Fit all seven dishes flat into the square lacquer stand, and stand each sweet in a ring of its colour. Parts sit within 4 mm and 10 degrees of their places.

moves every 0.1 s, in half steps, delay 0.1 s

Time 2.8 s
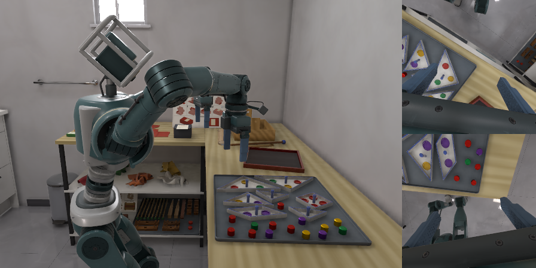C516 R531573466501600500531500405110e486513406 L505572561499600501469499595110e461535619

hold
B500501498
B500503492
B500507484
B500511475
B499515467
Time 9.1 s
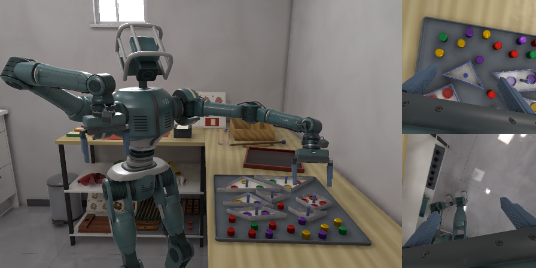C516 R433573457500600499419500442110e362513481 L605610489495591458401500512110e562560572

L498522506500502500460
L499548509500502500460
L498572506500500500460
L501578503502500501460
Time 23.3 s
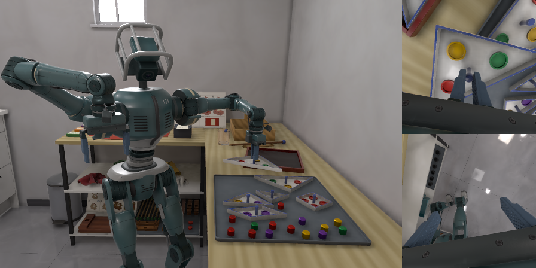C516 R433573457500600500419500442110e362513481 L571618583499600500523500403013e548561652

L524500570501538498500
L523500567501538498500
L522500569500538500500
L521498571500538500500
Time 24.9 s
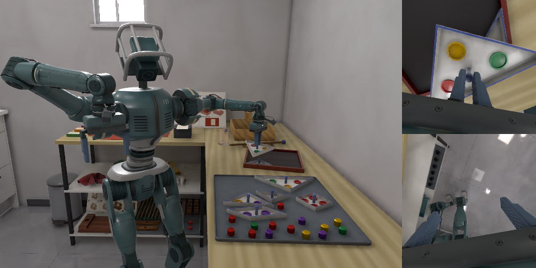C516 R433573457500600500419500442110e362513481 L585621642499600500424499435013e517566673

L505544551500526500500e489512502
L502544527501516498500e492508502
L501526510
hold
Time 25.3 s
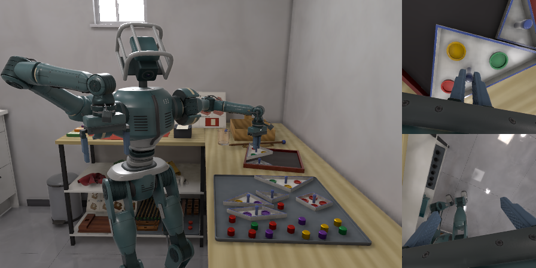C516 R433573457500600499419500442110e362513481 L586629649499600500416499446013e515568674

L500500500
hold
L500500500
L501502498
L501508498499500502500
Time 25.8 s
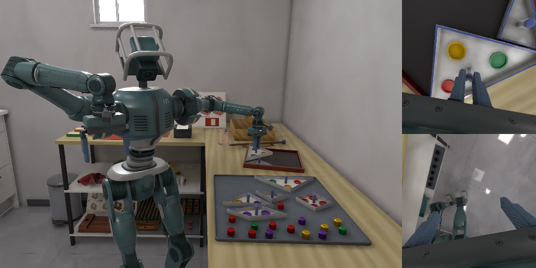C516 R433573457500600499419500442110e362513481 L586629649499600500416499446013e515568673

L501516498
L501520498
L498518499
L498516499
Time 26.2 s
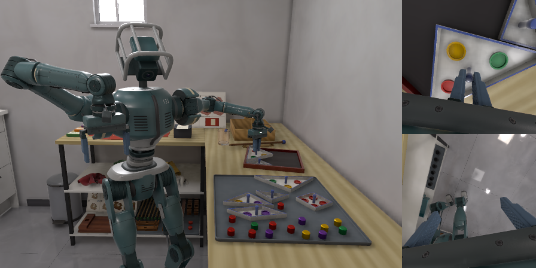C516 R433573457500600499419500442110e362513481 L586633649498600500416499446013e516568673

L498512499
L498508499
L500504500
hold
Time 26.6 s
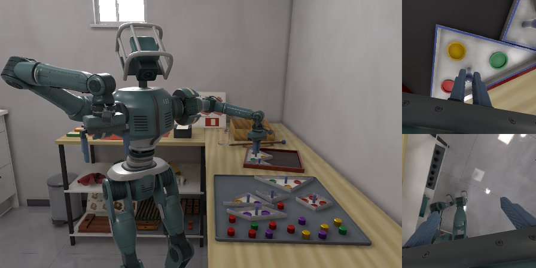C516 R433573457500600499419500442110e362513481 L586635649498600500416499445013e516568673

hold
L500500500500500500510
hold
hold
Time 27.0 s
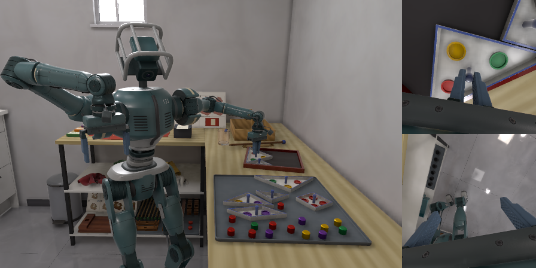C516 R433574457500600499419500442110e362513481 L586635649499600500416499445023e516568673

hold
L498488499
L499464494500498500500e493498503
L492450471500490500500e500500500
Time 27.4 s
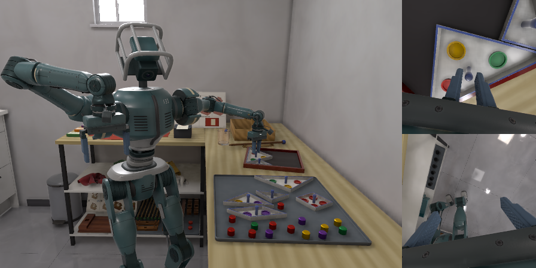C516 R433574457500600499419500442110e362513481 L585632648499600500416499445023e516568673

L484454433500478500500
L476468404500468500500
L473482390499464502500
L472492387499462502509e539500484
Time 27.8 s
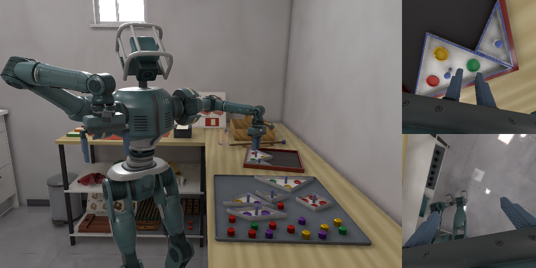C516 R433574457500600499419500442110e362513481 L581624631499600500429499429023e519567672

L472498387500462500500e543508480
L472500387500462500500
L472500387497462501500
L472500387497460501500
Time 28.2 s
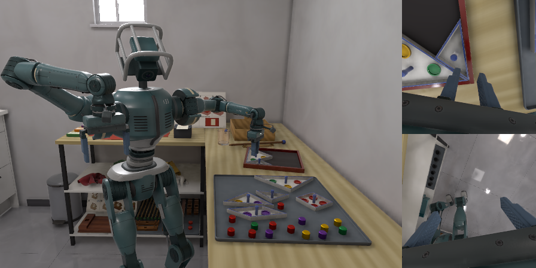C516 R433573457500600499419500442110e362513481 L575624607499600500451500413032e530567666

L473500390499460502500
L471500389500462500500
L471500389500462500500
L471500389500460500500
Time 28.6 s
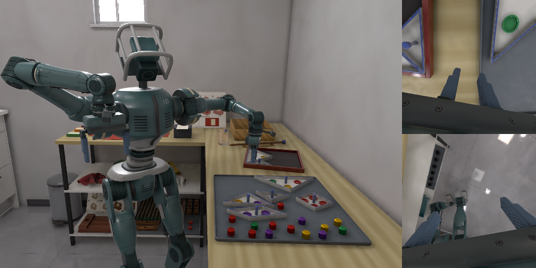C516 R433573457500600499419500442110e362513481 L569624583500600501477501403032e546562654

L474500388499460502500
L474500388499462502500
L474498388500462500500
L471498389500462500500e547472390
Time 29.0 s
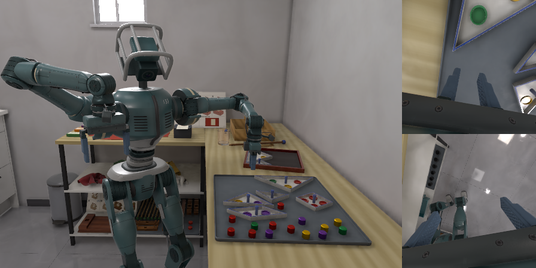C516 R433573457500600499419500442110e362513481 L563624556499600501509501400032e560558633

L471500389498462499500
L476498390498462499500
L473502390500462500500
L473506390500462500500
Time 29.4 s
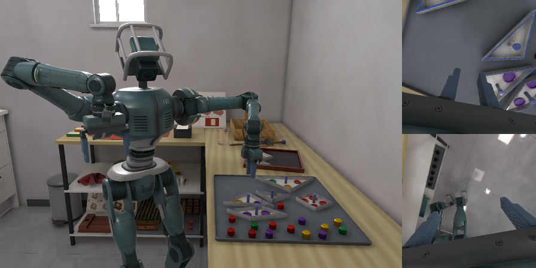C516 R433573457500600499419500442110e362513481 L558624536500600501533501406032e567554608

L473512390498462499500
L477522409498468499500
L485530438500478500500e492508431
L492528469500488500500e494504461
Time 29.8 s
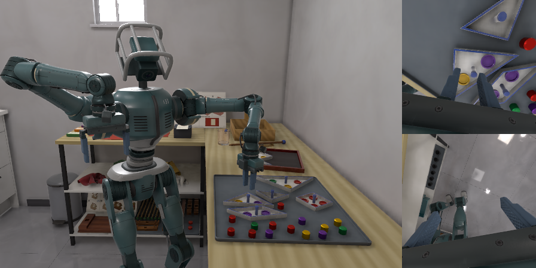C516 R433574457500600499419500442110e362513481 L553628516500600501553501415032e566555587

L498516489
hold
L502500501
hold
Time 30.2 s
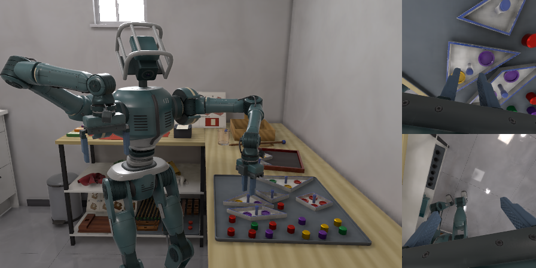C516 R433574457500600499419500442110e362513481 L553630515500600501555501417032e566555585

hold
L502506501
L502516501
L500522500
L501522498497500501490
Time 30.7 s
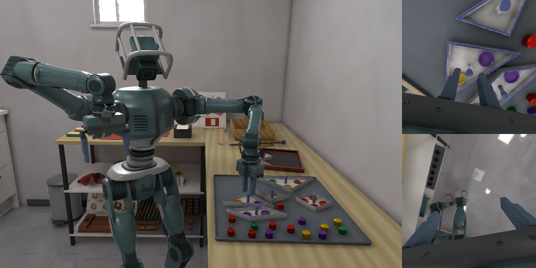C516 R433574457500600499419500442110e362513481 L553632515500600501555501416032e566556585

L500518500
L502512501500500500500
L500506500
hold
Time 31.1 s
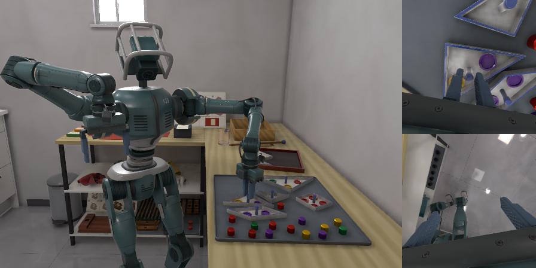C516 R433573457500600499419500442110e362513481 L553636515500600500555500416022e566557585

hold
L500500500500500500478
hold
hold
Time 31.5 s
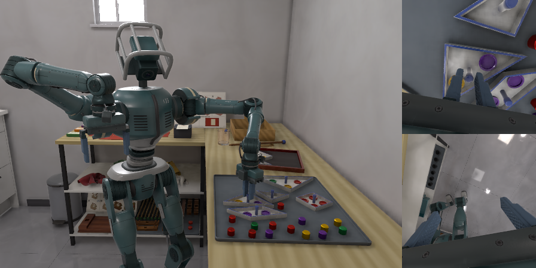C516 R433573457500600499419500442110e362513481 L553636515500600500555500416014e566557585

hold
hold
hold
L500476500
L502450504500504500500
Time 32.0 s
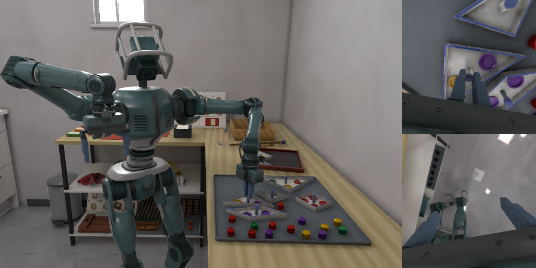C516 R433574457500600499419500442110e362513481 L553636515500600501555501416013e566557585

L516430520500514500500
L527426536500526500500
L536442547500534500500
L539464554500538500500
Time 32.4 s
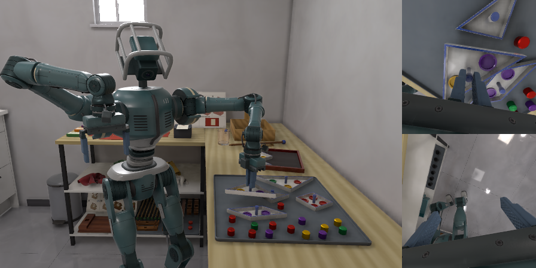C516 R433573457500600500419500442110e362513481 L557621520500600500543500410013e567552595

L541482555500538500500
L541490555500538500500
L541496555500538500500
L541498555501538498500
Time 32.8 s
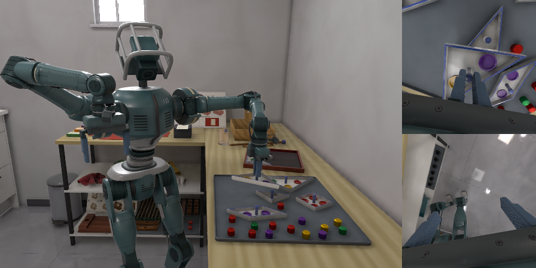C516 R433574457500600500419500442110e362513481 L567618533500600500513500401013e567552608

L541500555501540498500
L540500552500540500500
L541500555500538500500
L541500555500538500500
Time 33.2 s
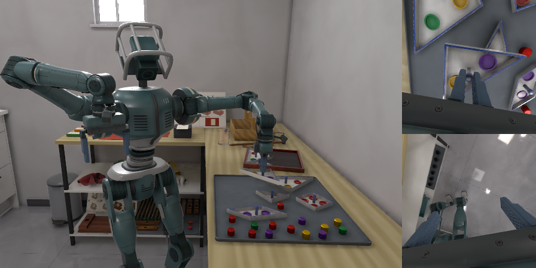C516 R433574457500600500419500442110e362513481 L575618545500600500484500401013e565554619

L541500555501540498500
L541500555501540498500
L541500555500538500500
L541500555500538500500
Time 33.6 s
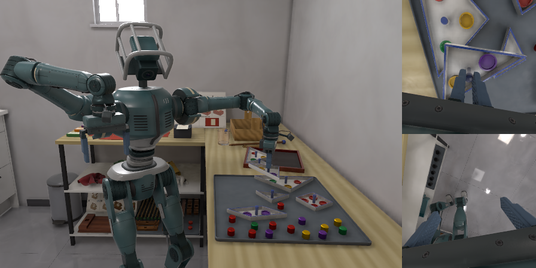C516 R433574457500600500419500442110e362513481 L584618557500600500457500410013e562556628

L539500554500540500500
L539498554501540498500
L541500555501538498500
L541500555500538500500
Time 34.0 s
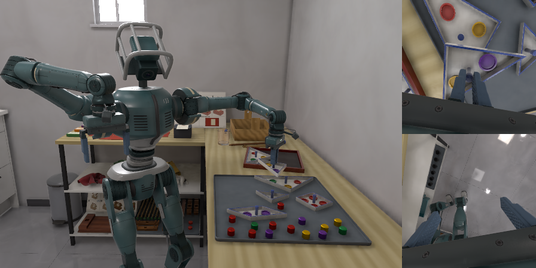C516 R433574457500600500419500442110e362513481 L592618567500600500436500424013e559557635

L541500555500538500500
L541498555500540500500
L541500555500540500500
L539500554500540500500
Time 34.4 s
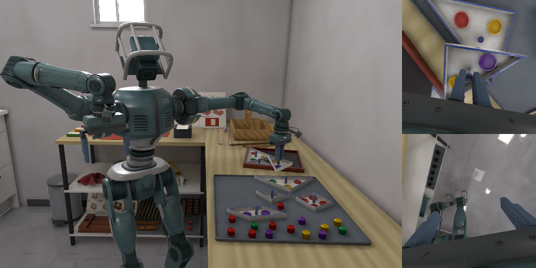C516 R433573457500600499419500442110e362513481 L600618578499600500417499445013e557558640

L539500554501538498500
L541498555501538498500
L541500555500540500500
L541500555500540500500
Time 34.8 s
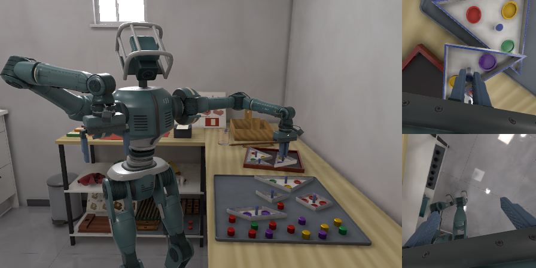C516 R433573457500600499419500442110e362513481 L610618591499600500403499474013e555559643

L541500555501538498500
L541502555501538498500
L541506555500540500500
L541510555500540500500
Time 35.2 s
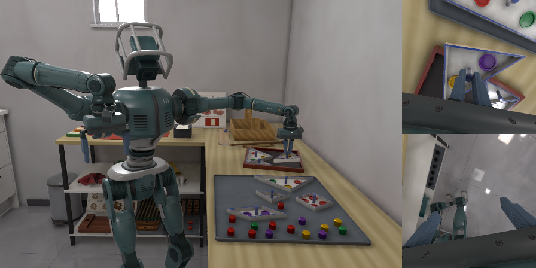C516 R433573457500600499419500442110e362513481 L619619603499600500400499502013e555559643

L541522555501540498500
L539532551501538498500
L527542539503528499500
L515544521500516500500
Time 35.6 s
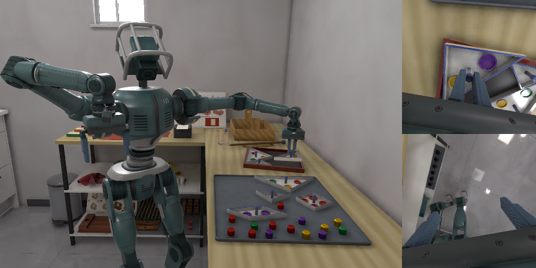C516 R433573457500600499419500442110e362513481 L626625613499600500404499528013e557559639

L506528509500506500500
hold
hold
hold
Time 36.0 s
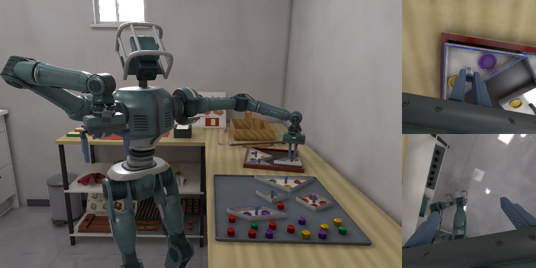C516 R433573457500600499419500442110e362513481 L627629615499600500405499530013e558559638

L500500500
hold
L498506499
L498510499
L498516499
L500518500
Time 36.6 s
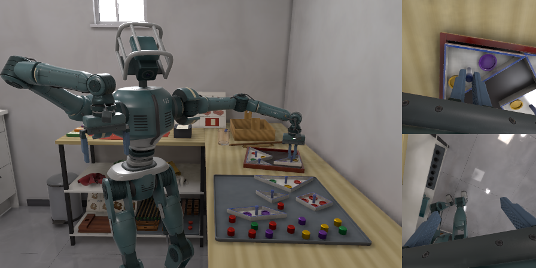C516 R433574457500600499419500442110e362513481 L627631615499600500405499530013e558560638

L501518498
L501516498
L501512498
L502508497
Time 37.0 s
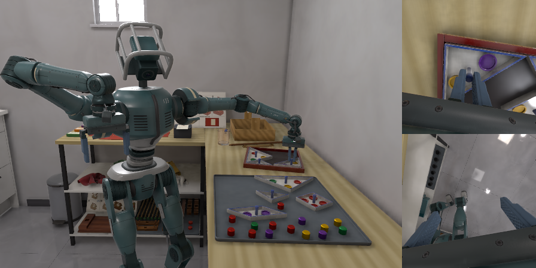C516 R433574457500600499419500442110e362513481 L627634614499600500405499530013e558560637

L501504498
hold
hold
L500502500500500500511
hold
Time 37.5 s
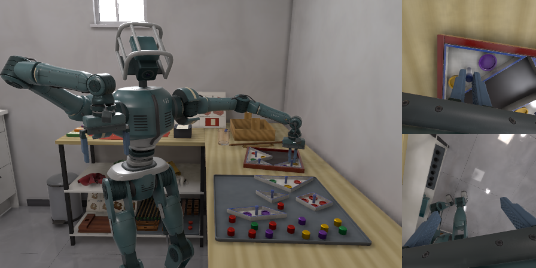C516 R433574457500600499419500442110e362513481 L627635614499600500405499530015e559560636

hold
hold
L499486497
L500464496
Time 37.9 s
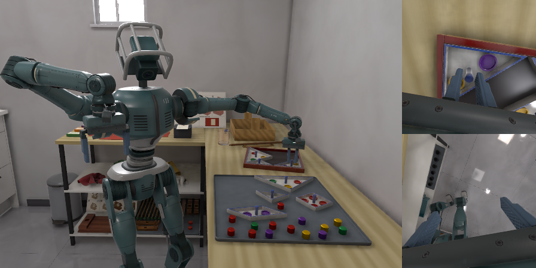C516 R433574457500600499419500442110e362513481 L627635614499600500405499530024e559560637

L498448473497492501500
L495446437492480502500
L493460407489472502500
L492478393486466503500
